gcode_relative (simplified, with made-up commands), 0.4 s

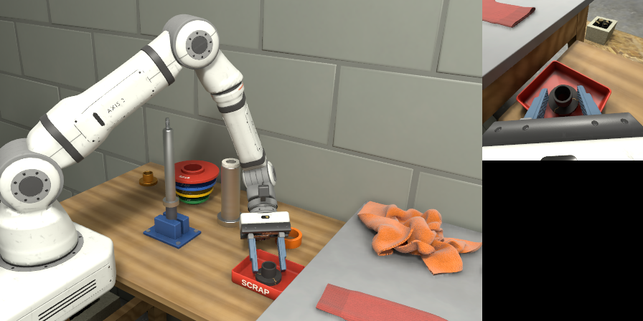R 365 -356 33, -61 -51 -61, -64 77 0, 50. Camera -396 -773 643, 77 50 -38, 55 -83 2

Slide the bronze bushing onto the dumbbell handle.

G91 G1 X1.0 Y2.2 Z27.9 A0.2 B-0.2 C0.7 S50.4
